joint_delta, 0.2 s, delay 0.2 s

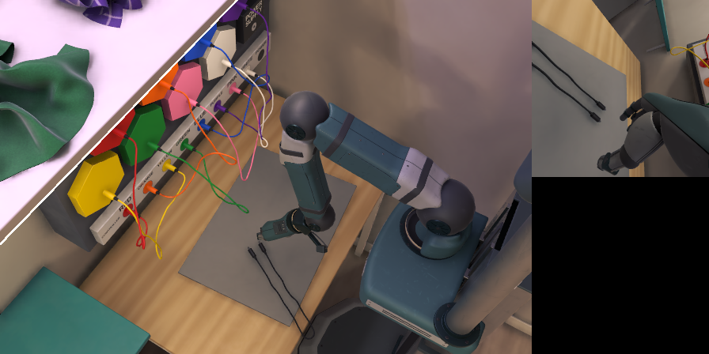R joints -6 63 134 -57 -47, 431 24 107, 23 -42 -88, 74 66 -12, 48, tips 15 4 125, 15 90 125, 6 44 75. Torso joints 836. Base. Camera 95 681 1493, 27 -48 -83, -86 -51 1

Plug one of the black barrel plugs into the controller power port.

R484583445468463499t501500500m500500500 B500500500
